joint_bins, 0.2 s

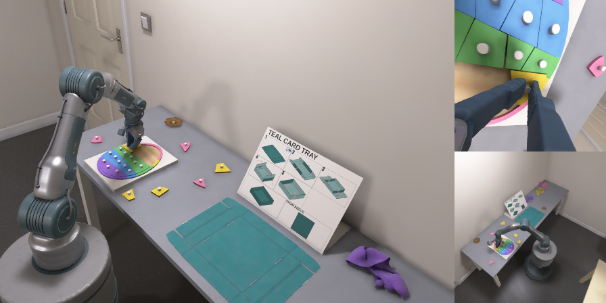R joints -8 36 95 21 42 17, 634 144 793, 11 26 -96, 38 88 28, 10. Torso joints 21. Base. Camera -512 -773 1768, 76 29 -57, 39 -92 5

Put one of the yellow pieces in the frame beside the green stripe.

127 128 129 128 127 129 2 128 128 128 128
